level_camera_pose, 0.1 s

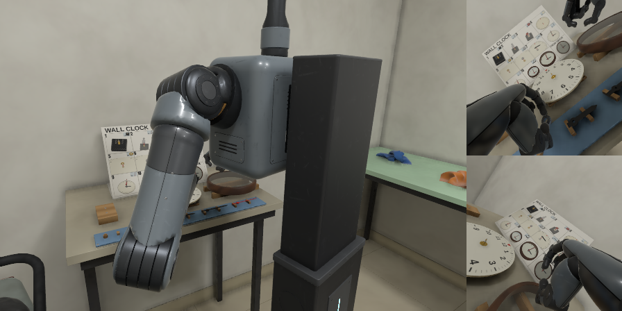R -77 375 1126, -36 91 22, -78 -42 46, 8, tips 17 29 108, 25 63 108, 6 44 75, -13 40 66. L -225 440 868, -3 99 12, 44 12 -89, 6, tips 17 -29 108, 25 -59 109, 6 -44 69, -13 -40 61. Base. Camera 483, 0 27 96, 100 -1 0
R481594531464591522422458546008t500500500i500500500m500500500r500500500 L444610467497599512544512411006t500500500i500500500m500500500r500500500 B500500500

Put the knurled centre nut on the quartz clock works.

R481594532464591522422458546008t500500499 L444605479491596527556527422000t501497499i500504498m500500498r500500499
